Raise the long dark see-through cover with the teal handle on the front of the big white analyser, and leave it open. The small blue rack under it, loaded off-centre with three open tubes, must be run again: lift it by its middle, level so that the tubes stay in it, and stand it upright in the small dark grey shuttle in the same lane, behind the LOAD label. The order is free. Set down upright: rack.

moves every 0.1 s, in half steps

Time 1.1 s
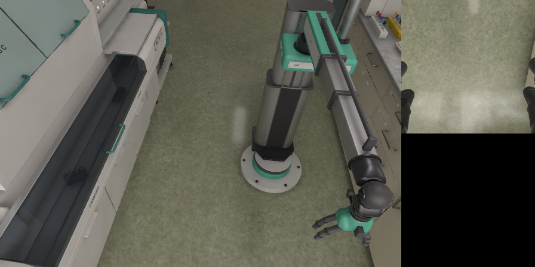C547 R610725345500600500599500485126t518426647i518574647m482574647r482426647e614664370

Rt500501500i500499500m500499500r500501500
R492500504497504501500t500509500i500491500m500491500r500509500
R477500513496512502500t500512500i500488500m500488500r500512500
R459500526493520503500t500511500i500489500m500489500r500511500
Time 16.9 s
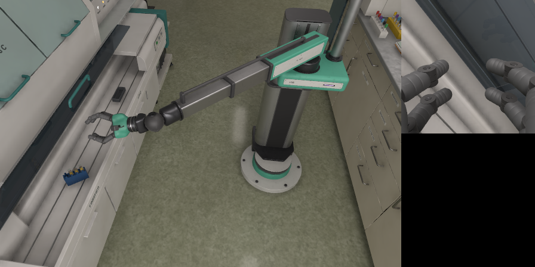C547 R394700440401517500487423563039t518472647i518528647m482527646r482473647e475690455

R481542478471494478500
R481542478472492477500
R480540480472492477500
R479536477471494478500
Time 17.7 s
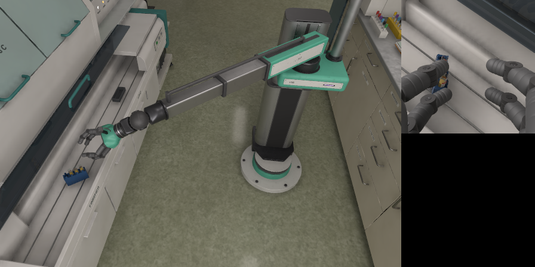C547 R387716430412542480463463585039t518472647i518528647m482527646r482473647e461690456

R481524475472494477500
R482522476474494478500
R483518479477496480500
R484514484479498484500
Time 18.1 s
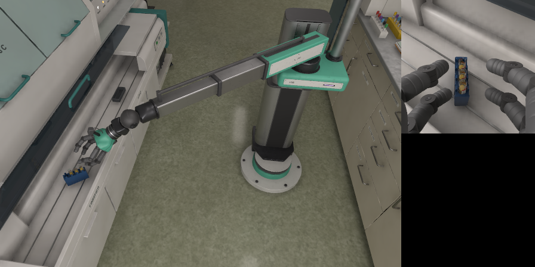C547 R382721424421551466455490589039t518472647i518528647m482527646r482473647e452690458

R488508489484498487500
R492504494491498492500
R495502497
hold
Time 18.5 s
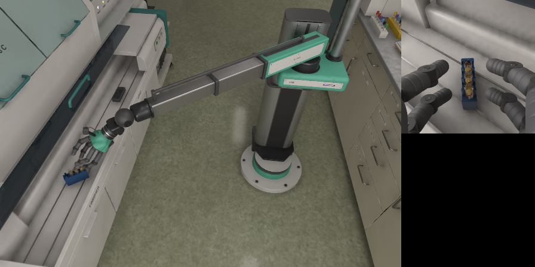C547 R380723422425553461454500589039t518472647i518528647m482527646r482473647e448690459

hold
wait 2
R497506498502500497500
R492514494503498492500
R482526491507498486500
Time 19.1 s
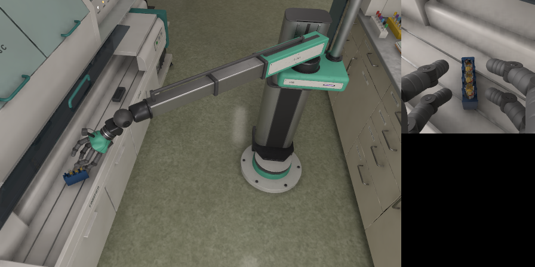C547 R379724421427556461453500588039t518472647i518528647m482527646r482473647e446690458

R473536490511496481500
R471542486513496477500
R473540487513498477500
R479534488512500479500
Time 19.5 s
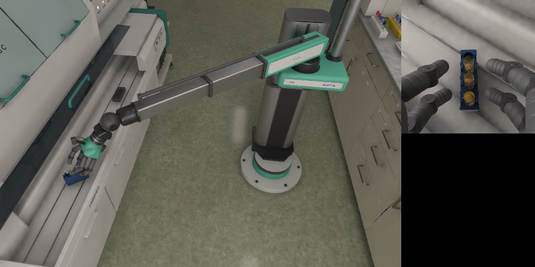C547 R374733419437570465451500587039t518472647i518528647m482527646r482473647e434690453

R484526492508500484500
R489518495506500487500
R494512498504500493500
R496506499502500497500
